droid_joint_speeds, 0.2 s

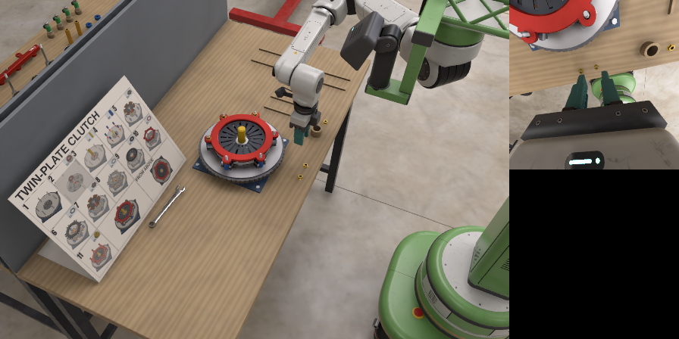R joints 42 89 -107 125 -101 77 87, 636 98 133, 0 0 -100, -5 -100 0, 28. Torso joints 495. Base. Camera 345 1072 1250, 26 -56 -79, -91 -42 0

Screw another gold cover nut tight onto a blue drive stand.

[-0.16, 0.00, -0.17, -0.03, -0.10, -0.14, -1.04, 0.70, 0.000, 0.002, -0.001, 0.00]
